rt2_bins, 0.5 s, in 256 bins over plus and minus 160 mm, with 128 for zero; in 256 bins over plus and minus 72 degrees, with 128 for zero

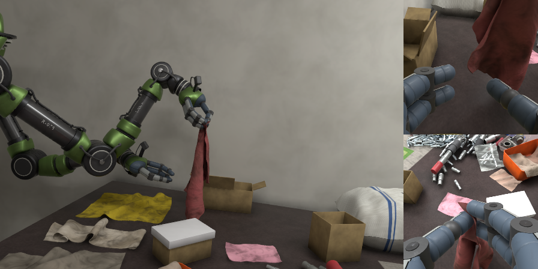R 644 -416 334, -5 -80 -60, -100 7 0, 0, tips 0 -5 147, 12 5 148, -12 6 148. L 600 -285 126, 70 -66 -28, -68 -73 0, 31, tips 0 25 146, 12 -24 146, -12 -23 146. Camera 80 -1264 444, 55 83 -14, 84 -54 8

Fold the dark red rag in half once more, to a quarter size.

0 128 128 128 128 128 128 255 128 128 128 128 128 128 128 128 128 128 128 128 128 128 128 191 128 128 128 128 128 128 128 128 128
